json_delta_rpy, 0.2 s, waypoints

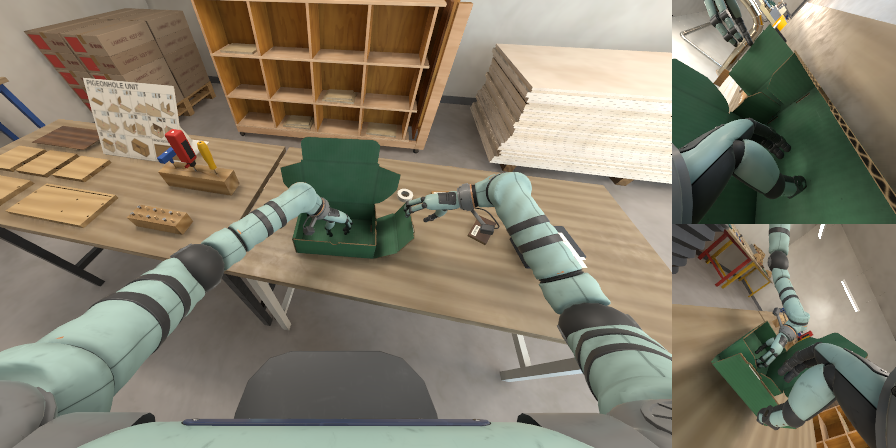R 495 -224 136, 24 31 -92, 8 94 34, 46, tips 13 7 104, 17 66 105, 4 65 105. L 527 -7 15, 0 -1 -100, -25 97 -1, 36, tips 13 -16 104, 18 -64 106, 3 -64 105. Base. Head 0 49. Camera 90 -2 608, 62 0 -78, 0 -100 0

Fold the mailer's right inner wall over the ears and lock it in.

{"right": {"position": {"x": -2.8, "y": -44.8, "z": -11.6}, "rotation": {"roll": 12.1, "pitch": -0.9, "yaw": -0.1}, "grip": 0.73, "thumb": {"thumb_x": 0.0, "thumb_y": -5.0, "thumb_z": 0.0}, "index": {"index_x": 0.4, "index_y": 7.0, "index_z": 0.6}, "middle": {"middle_x": 0.0, "middle_y": 7.8, "middle_z": -0.3}}, "left": {"position": {"x": -0.2, "y": 4.5, "z": -11.0}, "rotation": {"roll": 0.4, "pitch": 0.0, "yaw": -0.1}, "grip": 0.61, "thumb": {"thumb_x": -2.0, "thumb_y": 12.0, "thumb_z": 0.0}, "index": {"index_x": -1.0, "index_y": -1.0, "index_z": 0.0}, "middle": {"middle_x": -0.1, "middle_y": -0.9, "middle_z": 0.7}}, "base": {"forward": 0.0, "left": 0.1, "turn_left": 0.0}}
